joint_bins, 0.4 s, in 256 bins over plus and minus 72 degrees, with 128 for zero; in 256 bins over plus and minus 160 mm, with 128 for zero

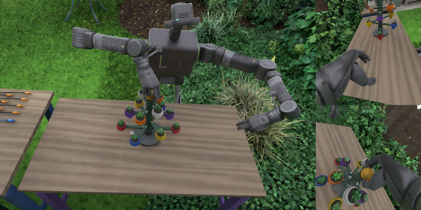R joints 141 49 -99 117 102 -68 37, 443 -118 333, 0 -1 -100, 83 55 0, 48, tips 15 15 125, 24 78 125, 7 79 125, -10 40 66, -21 39 59. L joints 107 65 -96 67 136 -91 -52, 481 382 182, -37 -17 -91, -43 90 0, 60, tips 15 -9 124, 24 -84 125, 6 -84 125, -10 -40 66, -21 -39 59. Torso joints 178. Base. Camera 1107 -133 998, -67 5 -74, 0 100 7

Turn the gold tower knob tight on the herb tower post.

95 121 160 100 163 106 31 129 128 128 128 128 128 128 128 128 128 128 128 128 128 128 128 128 128 128 128 128 128 128 158 128 128 128 128 128 128 128 128 128 128 128 128 128 128 128 128 128 128 128
